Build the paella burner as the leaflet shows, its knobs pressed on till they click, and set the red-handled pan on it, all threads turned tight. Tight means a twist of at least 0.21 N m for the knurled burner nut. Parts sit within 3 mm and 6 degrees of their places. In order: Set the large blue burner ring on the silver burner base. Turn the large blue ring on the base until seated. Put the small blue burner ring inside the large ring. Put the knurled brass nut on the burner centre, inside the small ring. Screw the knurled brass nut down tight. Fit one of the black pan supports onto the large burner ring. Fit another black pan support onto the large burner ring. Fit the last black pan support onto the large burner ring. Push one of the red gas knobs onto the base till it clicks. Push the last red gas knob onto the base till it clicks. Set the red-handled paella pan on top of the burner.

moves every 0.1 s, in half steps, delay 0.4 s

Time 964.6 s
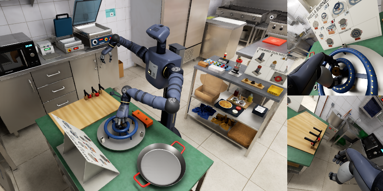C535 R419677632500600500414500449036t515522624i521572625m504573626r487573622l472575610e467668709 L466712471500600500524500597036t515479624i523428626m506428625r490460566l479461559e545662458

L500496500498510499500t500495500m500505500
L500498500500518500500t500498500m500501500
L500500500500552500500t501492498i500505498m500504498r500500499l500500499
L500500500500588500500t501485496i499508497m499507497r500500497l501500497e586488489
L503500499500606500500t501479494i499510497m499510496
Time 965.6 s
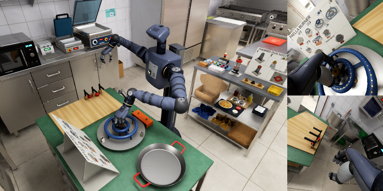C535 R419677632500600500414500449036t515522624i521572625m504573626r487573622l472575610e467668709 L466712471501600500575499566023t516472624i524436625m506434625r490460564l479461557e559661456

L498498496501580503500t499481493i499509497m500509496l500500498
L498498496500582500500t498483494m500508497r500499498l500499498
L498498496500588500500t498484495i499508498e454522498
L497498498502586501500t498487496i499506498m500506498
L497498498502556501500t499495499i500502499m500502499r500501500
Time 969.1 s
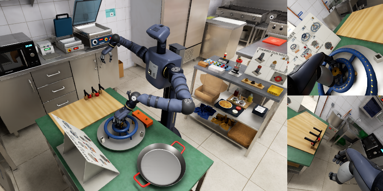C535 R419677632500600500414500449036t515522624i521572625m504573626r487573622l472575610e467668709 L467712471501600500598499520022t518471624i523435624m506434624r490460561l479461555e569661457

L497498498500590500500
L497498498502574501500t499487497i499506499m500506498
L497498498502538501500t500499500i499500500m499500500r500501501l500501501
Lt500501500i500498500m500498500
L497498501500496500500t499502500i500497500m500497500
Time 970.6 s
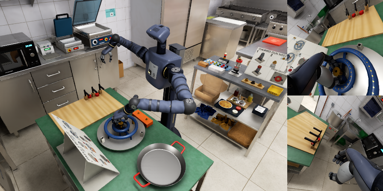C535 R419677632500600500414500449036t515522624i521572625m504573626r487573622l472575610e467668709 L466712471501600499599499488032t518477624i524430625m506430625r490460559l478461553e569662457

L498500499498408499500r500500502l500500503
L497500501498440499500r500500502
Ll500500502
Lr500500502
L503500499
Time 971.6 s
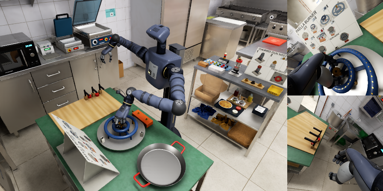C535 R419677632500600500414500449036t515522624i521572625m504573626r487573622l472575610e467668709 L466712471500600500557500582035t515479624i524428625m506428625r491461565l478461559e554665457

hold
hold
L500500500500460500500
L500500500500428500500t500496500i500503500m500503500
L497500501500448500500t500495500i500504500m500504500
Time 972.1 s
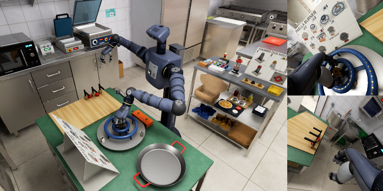C535 R419677632500600500414500449036t515522624i521572625m504573626r487573622l472575610e467668709 L466712471500600500557500582035t515479624i524428625m506428625r491460565l478461559e554665457

L497498501500484500500i500504500
L503498499500504500500t500499500i500504500m500504500
L504498498500518500500t500501500i500504500m500504500
L501500498500554500500t500491498i499503499m500503499
L500500500500590500500t501479494i499507498m500506497r500500498l501500497
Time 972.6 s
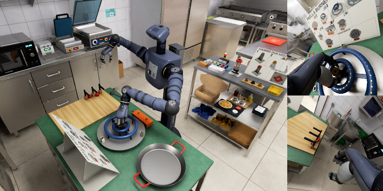C535 R418677632500600500414500449036t515522624i521572625m504573626r487573622l472575610e467668709 L466712471500600500526500597029t515476624i524431625m506431625r491460565l478461559e545667458

L502500501500604500500t502473491i499509497m500509496r500500497
L503500499500604500500t501473491i499509497m499510496e583484498
L500498496501598503500t499476491m499511496r500500497l501499498
L500498496501588503500t499475491i498511497m499513495r500500497l501499498e538482502
L499498495502582501500t498475491l500500498
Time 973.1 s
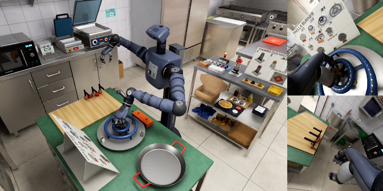C535 R419677632500600500414500449036t515522624i521572625m504573626r487573622l472575610e467668709 L466712471501600500568499573023t517472624i523436624m506433624r491460564l479461558e555666457

L498498496502582501500r499500497l500500498
L498498496501582503500
L496498495501584503500t497476491i499509497m501511496r500499497l500499498
L496498495500588500500t496477492m501510496r500499498l500499498
L495498497500584500500t497484495i499506498m500507497l500500499
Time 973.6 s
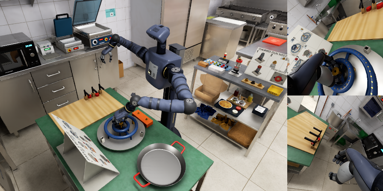C535 R419677632500600500414500449036t515522624i521572625m504573626r487573622l472575610e467669709 L467712471501600500600499496021t518471624i523436625m505434624r491460560l479460554e569662457

L495498497502554501500t499495499i499502500m499502499r500501501l500501501
L495498497502520501500t500501500i500499500m499499500
L497498498500500500500t499502500i500498500m499498500
L497498498500484500500t498503500i500497500m500497500
L498500499500450500500t499504500i500496500m500495500r500500501
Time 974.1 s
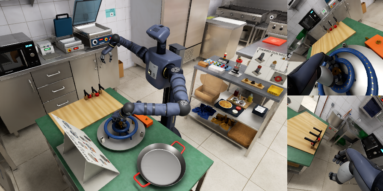C535 R419677632500600500414500449036t515522624i521572625m504573626r487573622l472575610e467668709 L467712471500600500569500427022t519472624i524436625m506434624r490460557l478460552e559666456

L500502500500422500500t497505500i500495500m501497500r500500502l500500502
L502500501500414500500t497504500i500496500m501498501r500499505
L501498503500416500500t497502500m501499501l500499504
L499498502500418500500t498500500r500500503l500500503
L499500502502418501500r500500502l500500503
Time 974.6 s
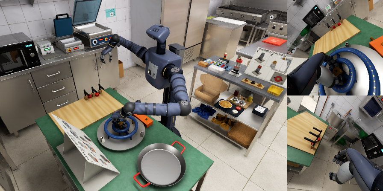C535 R419677632500600500414500449036t515522624i521572625m504573626r487573622l472575610e467668709 L466712470501600499584499446031t519477624i524431625m505429624r490461559l478460553e562665456

L500500500500416500500r500500502e484510500
L500500500500410500500
L498500499499406502500r500500502l501501501
L497500501500406500500l501501501
L499502502499404497500e411508505
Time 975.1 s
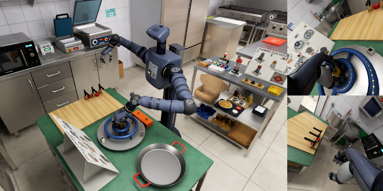C535 R419677632500600500414500449036t515522624i521572625m504573626r487573622l472575610e467668709 L466712471501600500596499528036t515479624i524428625m506428625r490460565l478460558e568664457

L500502500499404497500
L500500500498428499500t500495500i500504500m500505500e426502511
hold
L501500498499498497500i500504500m500505500
L503502499501508498500t500496500i500504500m500504500
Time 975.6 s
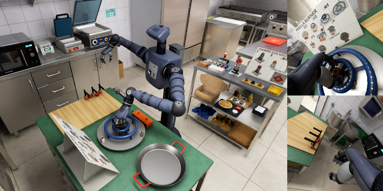C535 R419677632500600500414500449036t515522624i521572625m504573626r487573622l472575610e467668709 L466712471500600500547500588036t515479624i524428625m506428625r491460566l479461559e554667457

L503500499501534498500t500501500i500504500m500501500
L501502498501574498500t500490498i499503499m500505498r500500499l500500499
L500502500500600500500t501481494i499506498m500509496r500500497l500500498
L502500501499606502500t501476493i499507498m500511496l501500497e591486496
L503498499501602503500t500475491i499509497m499512495r500500497
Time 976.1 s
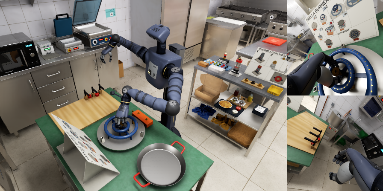C535 R419677632500600500414500449036t515522624i521572625m504573626r487573622l472575610e467668709 L466712471500600500532500595027t516475625i524433625m506433626r491460566l479461559e546667458

L499498497502592501500t499475491m499513495r500500497l501499497e551478500
L499498497502586501500i499510497
L498496496502582501500r499500497l500500498
L498496496501582503500t498476491r499500497l500500498
L498498496501582503500
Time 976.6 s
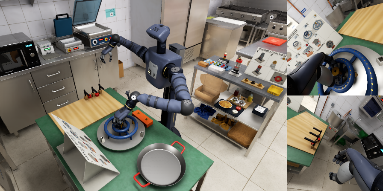C535 R419677632500600500414500449036t515522624i521572625m504573626r487573622l472575610e467668709 L466713471501600500596499527021t518471624i523436624m505434625r491460562l480461556e567663457

L498498496502586501500t496477492i498508498r500499497l500499498
L495496497500590500500t496479493m500512495
L495496497502570501500t498490497i499504499m500506498r500500499
L495498497502536501500t500500499i501500500m500499500r500501501l500501501
L496498500500508500500t500501500i501499500m500498500
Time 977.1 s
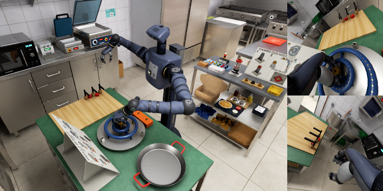C535 R419677632500600500414500449036t515522624i521572625m504573626r487573622l472575610e467668709 L467713471501600499587499452021t518471624i524436624m505434625r490460558l479460553e565664456

L496496500500494500500t499502500i500498500m500497500r500500501
L498498499500468500500t499503500i500496500m500496500
L498500499500434500500t497504500i500494500m500496500r500500502l501500502
L502500501500416500500t496504500i500494500m501497500r500500503l500500503
L501498503500416500500i500497500m501498500r500500503
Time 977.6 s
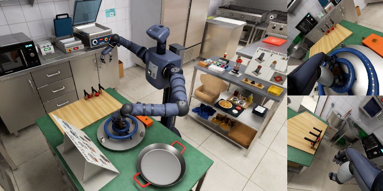C535 R419677632500600500414500449036t515522624i521572625m504573626r487573622l472575610e467668709 L466712471500600500569500428026t520474624i524434625m505432625r490461559l478461553e559666456

L501498503502418501500t498501500r500500502
L499500502502418501500r500500502l500500502
L500500500500416500500r500500502e493508500
L500500500500412500500r500500502
L500500500499408502500r500500502l501500502
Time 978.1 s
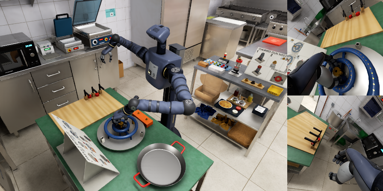C535 R419677632500600500414500449036t515522624i521572625m504573626r487573622l472575610e467668709 L466712471501600500598499482036t516479624i524427625m506428625r490461562l478461556e568664457

L497500501498406499500
L498500499498412499500r500499501
L498500499498444499500r500499501l500500501
hold
L503502499501496498500
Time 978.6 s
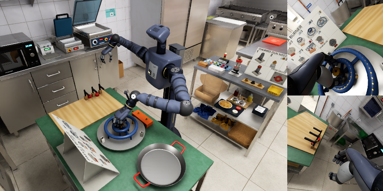C535 R419677632500600500414500449036t515522624i521572625m504573626r487573622l472575610e467668709 L466712471500600500575500566036t515479624i524427625m506428625r490461565l479461559e561666457

hold
hold
L499500502500462500500
L499500502500428500500t500497500i500503500m500504500
L499500502498448499500t500496500m500505500
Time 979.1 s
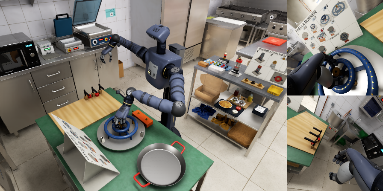C535 R419677632500600500414500449036t515522624i521572625m504573626r487573622l472575610e467668709 L466712471500600500556500583036t515479624i524427625m506428625r490460566l479461560e554668457

L498500499498486499500i500503500m500505500e485496502
L501500498500506500500t499497500i500503500m500505500
L503498499500518500500t499502500i500503500m501500500
L503500499501552498500i500503501m500499500
L500500500501590498500t500501500i500503500
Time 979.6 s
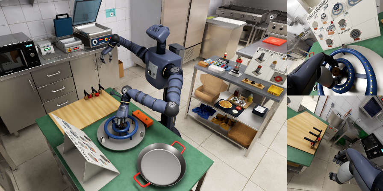C535 R418677632500600500414500449036t515522624i521572625m504573626r487573622l472575610e467668709 L466712471500600500526500597030t516476624i524430625m506432625r490460566l479461560e545670458

L502500501500608500500t501491499i499502500m499506499r500500499l500500499
L502498501501610503500t502480496i499506498m500511497r500500497l500500497e585478498
L501498498501600503500t500501500i500501500m500503500r499500500l501500500
L499498497502590501500t499493498i499505499m500504498
L498498499502586501500t499483495i499510497m500509496r500499498l500500499
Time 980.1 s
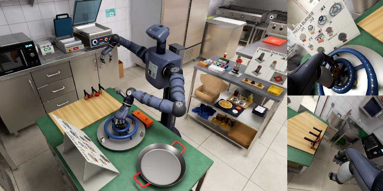C535 R419677632500600500414500449036t515522624i521572625m504573626r487573622l472575610e467668709 L466713471501600500568499573029t515477624i524434625m506432625r490460566l479461560e555668457

L498498499501584503500t500472491i498513496m500513495r500500497l500500497e500494500
L499498497501582503500m500511495
L499498497502586501500t500472490i498512496m499513495r500500497l501499498
L498498499500592500500t500474491l501499498
L497498498502580501500t500485496i499507498m499508497r500500499l500500499
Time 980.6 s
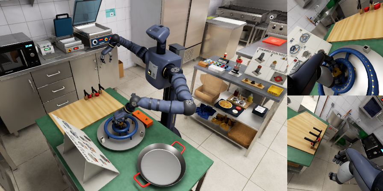C535 R419677632500600500414500449036t515522624i521572625m504573626r487573622l472575610e467668709 L466713471501600500599499486022t517474624i524437625m507436625r490459563l479461557e569664457

L497498498502544501500t500499500i500501500m501501500r500500501l500501501
Lt500501500i500499500m501498500r500500502
L498498499500498500500t499502500i500498500m501497500
L498500499500476500500t498503500i500497500m500496500
L498500499500440500500t498504500i500494500m500495500r500500501l500500501
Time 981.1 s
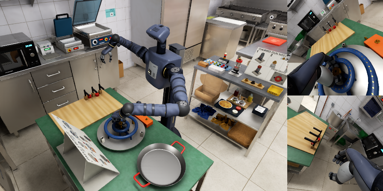C535 R419677632500600500414500449036t515522624i521572625m504573626r487573622l472575610e467668709 L467713471500600500569500428023t518473624i524436625m506435625r490460561l479460555e560667457

L502500501500418500500t497504500r500500502l500500502
L503498502500414500500t498502500e544480501
L501498503500416500500t499500500m499499500r500500502l500500502
L499500502502418501500r500500502
L498502499501418503500e499514502
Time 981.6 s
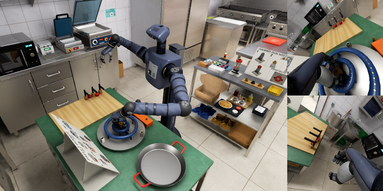C535 R419677632500600500414500449036t515522624i521572625m504573626r487573622l472575610e467668709 L466713470501600500586499450033t517478625i524430625m507430625r490460563l478461557e563666457

L500500500500414500500
L500500500500408500500
L498500499498406499500
L497500501498406499500e423510500
L497500501500404500500e411500505
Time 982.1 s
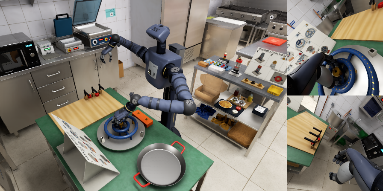C535 R419677632500600500414500449036t515522624i521572625m504573626r487573622l472575610e467668709 L466713471500600500597500525036t516479625i524428625m506428625r490460566l478461559e569665457

L500500500498408499500t499497500i499502500m500502500
L500500500499440497500t499494500i499505500m500505500
L502500501
L503500499499502497500t500495500i500505500m500505500
L503500499499514497500t501493498i500502499m500503498l501500500
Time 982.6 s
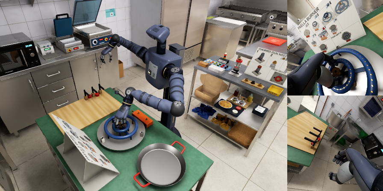C535 R419677632500600500414500449036t515522624i521572625m504573626r487573622l472575610e467668709 L466712471499600500543500590036t516479625i524428625m506428625r490460566l478461559e553667457

L501500498501546498500t501485496i499505498m500506497r500500497l501500498
L500500500501584498500t501480493i499508497m500508496e579486489
L503500499500602500500t501478493i499509498m500510497r500500497l501500497
L502498497501606503500t500476492i499508498m500511497r500500497
L500498496501600503500t499476491i499509497m500512496r500500497l501499498e570478500
